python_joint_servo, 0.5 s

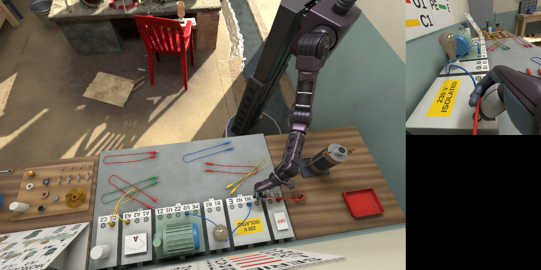R joints 29 11 70 69 -60 -41 107, 350 -652 108, 47 -58 -66, -77 -63 0, 0, tips 12 46 82, 21 20 73, 5 37 58, -8 34 52, -17 33 47. Torso joints 788. Base. Camera 250 -949 1026, -31 34 -89, 69 72 3
arm.servo_j([0.504, 0.193, 1.214, 1.211, -1.041, -0.718, 1.863])
arm.gripper.move(0.000)
arm.move_thumb(0.012, 0.046, 0.082)
arm.move_index(0.021, 0.020, 0.073)
arm.move_middle(0.005, 0.037, 0.058)
arm.move_ring(-0.008, 0.034, 0.052)
arm.move_little(-0.017, 0.033, 0.047)
torso.move(0.788)
base.move(0.000, 0.000, 0.000)

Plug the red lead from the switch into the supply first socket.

arm.move_thumb(0.019, 0.057, 0.075)
arm.move_index(0.020, 0.021, 0.078)
arm.move_middle(0.005, 0.038, 0.054)
arm.move_ring(-0.008, 0.034, 0.049)
arm.move_little(-0.017, 0.033, 0.045)
